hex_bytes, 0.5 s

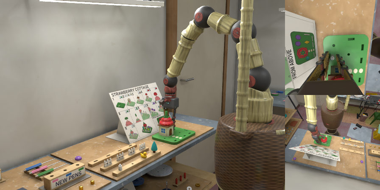R 156 595 1827, 0 100 0, 78 0 -63, 26. Base. Camera 645, 0 21 98, 100 1 0

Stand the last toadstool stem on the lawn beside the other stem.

7F280656E7FB8057FFC2D800800800
